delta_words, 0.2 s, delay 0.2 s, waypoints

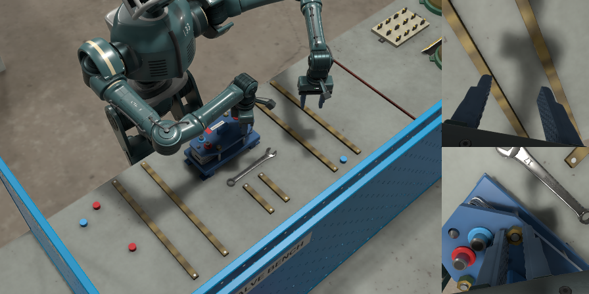R 73 1412 1156, 0 100 -1, 8 -1 -100, 17. L 311 1401 1254, 0 100 0, -100 0 -3, 52. Base. Camera 2364, 0 80 61, 100 0 0

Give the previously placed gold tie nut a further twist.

R down 2 tipaway 1 cw 51 close 16 L right 1 B500500500
